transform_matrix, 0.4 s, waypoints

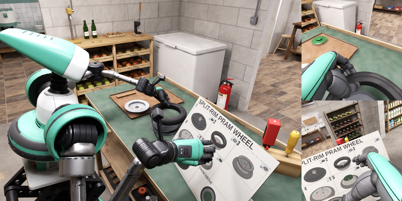R 376 -434 1058, 64 52 -56, 68 -73 9, 96, tips 15 -12 123, 21 106 124, 4 106 125, -13 107 122, -28 104 102. L 627 4 927, 43 -38 -82, -67 -74 -1, 23, tips 16 -26 124, 20 -62 125, 4 -65 125, -13 -61 122, -28 -86 110. Base. Camera -52 -812 1523, 50 72 -48, 82 -57 0
right matrix: 0.361 0.676 0.643 0.376 0.437 -0.731 0.523 -0.434 0.824 0.092 -0.559 1.058; gripper: 0.096; thumb: 0.015 -0.012 0.123; index: 0.021 0.106 0.124; middle: 0.004 0.106 0.125; ring: -0.013 0.107 0.122; little: -0.028 0.104 0.102
left matrix: 0.604 -0.668 0.434 0.627 -0.547 -0.744 -0.384 0.004 0.579 -0.005 -0.815 0.927; gripper: 0.023; thumb: 0.016 -0.026 0.124; index: 0.020 -0.062 0.125; middle: 0.004 -0.065 0.125; ring: -0.013 -0.061 0.122; little: -0.028 -0.086 0.110
base: 0.000 0.000 0.000

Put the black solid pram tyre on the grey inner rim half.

right matrix: 0.360 0.676 0.643 0.376 0.438 -0.731 0.523 -0.433 0.824 0.093 -0.559 1.058
left matrix: 0.601 -0.674 0.430 0.624 -0.548 -0.738 -0.393 -0.001 0.583 0.001 -0.813 0.913; gripper: 0.008; thumb: 0.018 -0.065 0.107; index: 0.020 -0.041 0.116; middle: 0.005 -0.055 0.121; ring: -0.012 -0.054 0.119; little: -0.028 -0.085 0.110
